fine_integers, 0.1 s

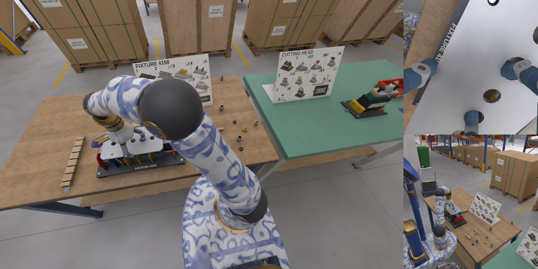R 371 378 150, 1 0 -100, 100 0 1, 72, tips 0 -48 146, 37 22 146, -35 22 146. Base. Camera 10 139 714, 54 -10 -83, -18 -98 0
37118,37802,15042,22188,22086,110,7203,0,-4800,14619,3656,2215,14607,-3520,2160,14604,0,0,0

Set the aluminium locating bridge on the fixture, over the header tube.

37130,37823,14813,22165,22065,184,5697,0,-1825,13863,855,-80,13405,-804,-19,13400,-4,-8,0
